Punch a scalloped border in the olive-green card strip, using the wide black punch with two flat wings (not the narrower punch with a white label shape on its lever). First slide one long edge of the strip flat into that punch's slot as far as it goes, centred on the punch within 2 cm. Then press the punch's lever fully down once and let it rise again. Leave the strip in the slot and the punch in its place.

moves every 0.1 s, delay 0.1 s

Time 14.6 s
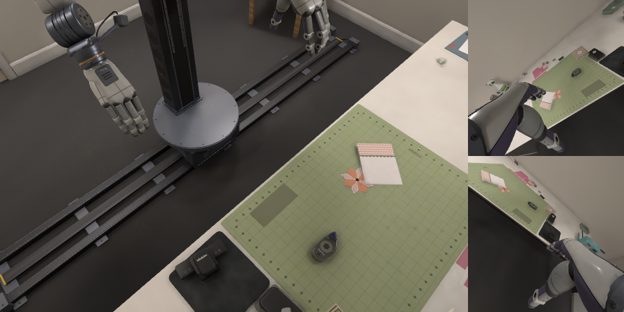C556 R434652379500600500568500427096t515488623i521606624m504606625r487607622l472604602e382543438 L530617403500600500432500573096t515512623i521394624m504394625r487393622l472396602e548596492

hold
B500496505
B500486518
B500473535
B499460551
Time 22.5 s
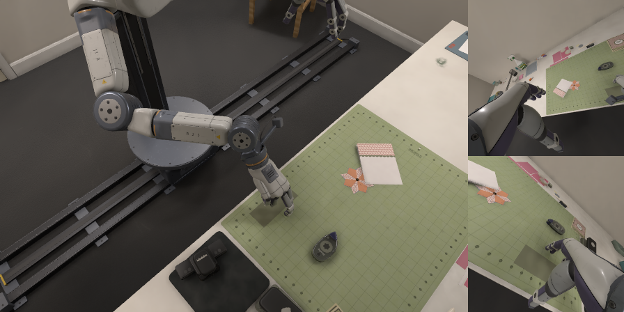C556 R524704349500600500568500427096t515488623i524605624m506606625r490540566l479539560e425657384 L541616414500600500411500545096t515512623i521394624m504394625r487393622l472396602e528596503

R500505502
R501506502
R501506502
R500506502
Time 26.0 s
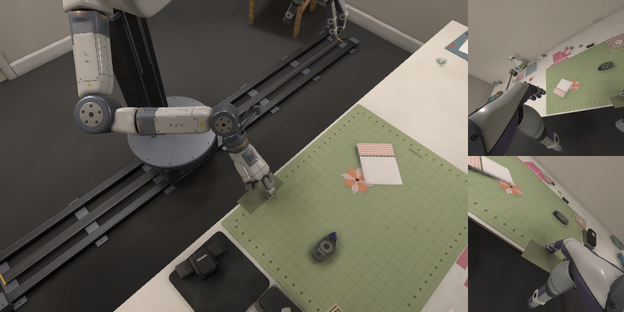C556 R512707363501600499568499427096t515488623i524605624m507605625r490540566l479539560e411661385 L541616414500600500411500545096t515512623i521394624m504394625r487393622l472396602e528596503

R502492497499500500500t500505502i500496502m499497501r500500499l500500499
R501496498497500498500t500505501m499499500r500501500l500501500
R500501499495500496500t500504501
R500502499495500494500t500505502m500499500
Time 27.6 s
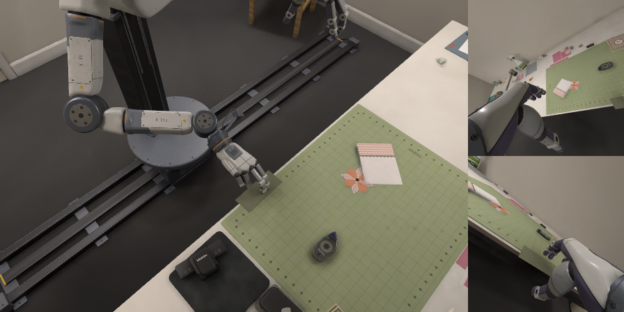C556 R511709361537584461558446438068t515504625i523588625m506587626r490540566l479539560e396671396 L541617414500600500411500545096t515512623i521394624m504394625r487393622l472396602e528596503

R498504500487500488500t500504500i500495500m500496500
R498504500487500488500t500504500i500495500m500495500
R498504500487499489500t500504500i500495500m500496500
R498503500487500489500t500509500i500495500m500495500
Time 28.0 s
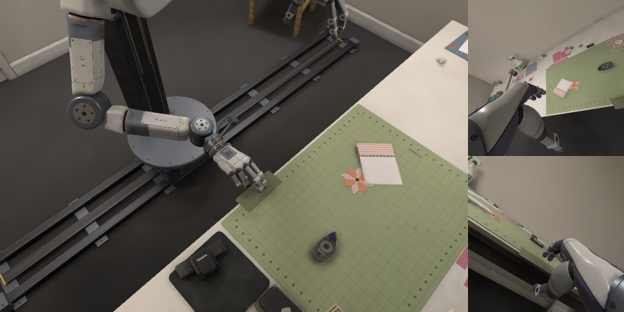C556 R511710361550569448547428449058t515509625i523582625m506582626r490540566l479539560e394678405 L541616414500600500411500545096t515512623i521394624m504394625r487393622l472396602e528596503

R499502500488500489500t500504500i500495500m500496500
R499502501489500489500t500504500i500495500m500495500
R499501500489499490500t500504500i500495500m500496500
R500501500490499490500i500495500m500495500
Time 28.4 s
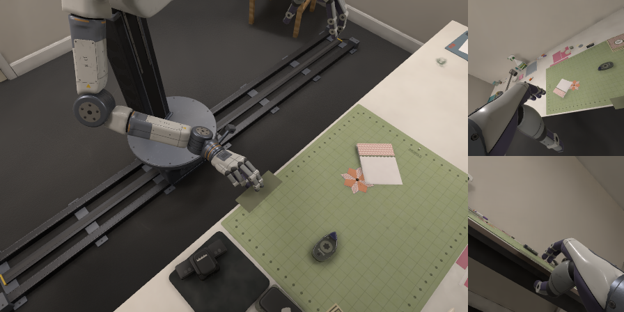C556 R511711360559552438536414463046t515515625i523576625m506576626r490540566l479539560e396680409 L541616414500600500411500545096t515512623i521394624m504394625r487393622l472396602e528596503

R499501500491500491500t500505500i500496500m501496500
R499500500492500492500t500505500i500495500m501495500
R499500500493500493500t500505500m500496500
R500500500493500494500t500505500i500495500m500494500
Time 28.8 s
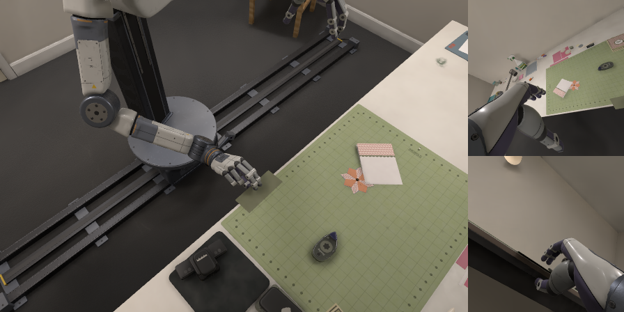C556 R511711360564537433526407473036t515519625i523571625m506571626r490540566l479539560e400680409 L541617414500600500411500545096t515512623i521394624m504394625r487393622l472396602e528596503

R500499500495500495500t500505500i500496500
R500499500496500496500t500505500
Rt500503499m500498499
Rt500508498i500496499m500496498r500501498l500500499
